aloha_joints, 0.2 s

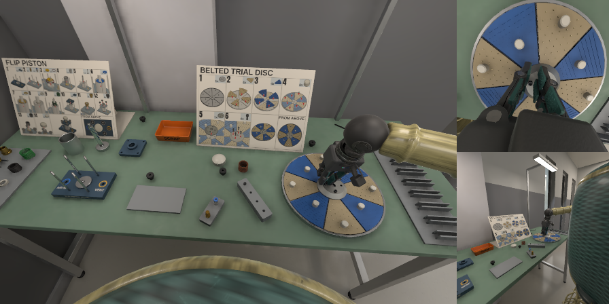R joints 97 55 81 131 -101 -79 64, 603 -161 60, 21 5 -98, 23 -97 0, 16. Torso joints 601. Base. Head 17 47. Camera 126 22 600, 66 20 -73, 29 -96 0
[1.687, 0.954, 1.406, 2.278, -1.766, -1.378, 1.111, 0.14, 0.601, 0.000, 0.000, 0.000, 0.291, 0.815]

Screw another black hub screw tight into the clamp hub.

[1.679, 0.980, 1.413, 2.266, -1.704, -1.303, 0.659, 0.14, 0.603, 0.000, 0.000, 0.000, 0.289, 0.815]
